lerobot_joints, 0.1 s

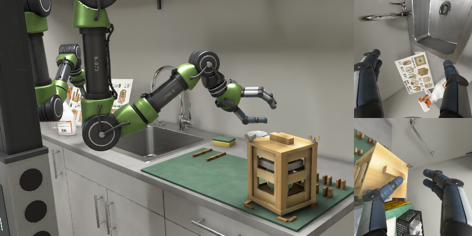R joints 28 -10 134 2 -94 33, 463 -467 299, 61 -68 -40, 2 -50 87, 42, tips 0 -30 146, 12 29 147, -12 29 147. L joints 42 -2 130 0 -107 -42, 461 480 291, 82 16 -54, -57 18 -80, 126, tips 0 75 145, 12 -74 147, -12 -74 147. Torso joints 835. Base. Camera -474 -1132 559, 64 73 -23, 74 -67 -5
{"right_j1.pos": 27.7, "right_j2.pos": -9.8, "right_j3.pos": 133.7, "right_j4.pos": 1.8, "right_j5.pos": -94.1, "right_j6.pos": 32.8, "right_grip.pos": 33, "right_thumb_x.pos": 0.0, "right_thumb_y.pos": -29.8, "right_thumb_z.pos": 145.5, "right_index_x.pos": 11.5, "right_index_y.pos": 29.2, "right_index_z.pos": 147.2, "right_middle_x.pos": -11.5, "right_middle_y.pos": 28.6, "right_middle_z.pos": 146.8, "left_j1.pos": 41.7, "left_j2.pos": -2.4, "left_j3.pos": 130.2, "left_j4.pos": -0.2, "left_j5.pos": -106.7, "left_j6.pos": -41.9, "left_grip.pos": 100, "left_thumb_x.pos": 0.0, "left_thumb_y.pos": 75.2, "left_thumb_z.pos": 145.4, "left_index_x.pos": 11.5, "left_index_y.pos": -74.0, "left_index_z.pos": 146.6, "left_middle_x.pos": -11.5, "left_middle_y.pos": -74.0, "left_middle_z.pos": 146.6, "t1.pos": 834.8, "forward.pos": 0.0, "left.pos": 0.0, "turn_left.pos": 0.0}

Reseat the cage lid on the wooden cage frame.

{"right_j1.pos": 25.8, "right_j2.pos": -5.6, "right_j3.pos": 131.5, "right_j4.pos": 4.6, "right_j5.pos": -94.0, "right_j6.pos": 57.7, "right_grip.pos": 33, "right_thumb_x.pos": 0.0, "right_thumb_y.pos": -29.9, "right_thumb_z.pos": 145.4, "right_index_x.pos": 11.5, "right_index_y.pos": 29.3, "right_index_z.pos": 147.1, "right_middle_x.pos": -11.5, "right_middle_y.pos": 28.7, "right_middle_z.pos": 146.7, "left_j1.pos": 41.7, "left_j2.pos": -2.4, "left_j3.pos": 130.2, "left_j4.pos": -0.1, "left_j5.pos": -106.7, "left_j6.pos": -41.9, "left_grip.pos": 100, "left_thumb_x.pos": 0.0, "left_thumb_y.pos": 75.2, "left_thumb_z.pos": 145.4, "left_index_x.pos": 11.5, "left_index_y.pos": -74.1, "left_index_z.pos": 146.5, "left_middle_x.pos": -11.5, "left_middle_y.pos": -74.1, "left_middle_z.pos": 146.5, "t1.pos": 834.8, "forward.pos": 0.0, "left.pos": -0.1, "turn_left.pos": 0.0}
